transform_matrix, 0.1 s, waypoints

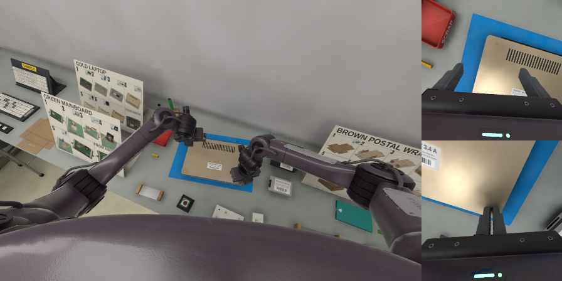R 401 -106 39, 0 0 -100, 34 -94 0, 4. L 532 131 138, 34 4 -94, 10 -99 0, 100. Base. Camera 125 7 813, 52 5 -85, 9 -100 0
right matrix: 0.940 0.341 -0.001 0.401 0.341 -0.940 0.004 -0.106 0.000 -0.004 -1.000 0.039; gripper: 0.004
left matrix: 0.936 0.101 0.338 0.532 0.094 -0.995 0.037 0.131 0.340 -0.003 -0.940 0.138; gripper: 0.100
base: 0.000 0.000 0.000

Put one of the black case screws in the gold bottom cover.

right matrix: 0.939 0.344 0.005 0.401 0.344 -0.939 0.003 -0.106 0.006 -0.001 -1.000 0.037; gripper: 0.014
left matrix: 0.936 0.096 0.340 0.532 0.090 -0.995 0.034 0.130 0.341 -0.001 -0.940 0.139
